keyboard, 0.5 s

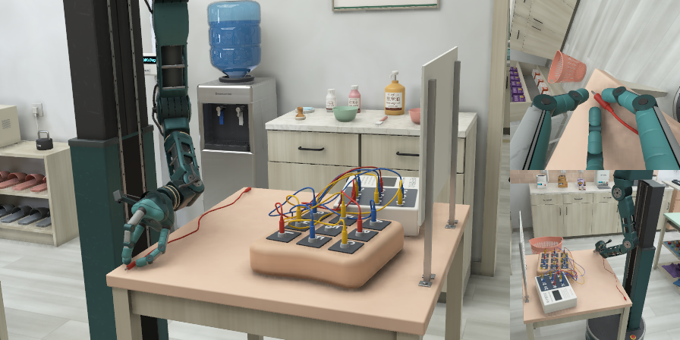R -287 528 1372, -37 64 -68, 31 77 56, 22, tips 0 -19 153, 17 10 152, -17 10 153. Base. Camera 552, -1 24 97, 100 4 0

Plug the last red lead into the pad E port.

> f9
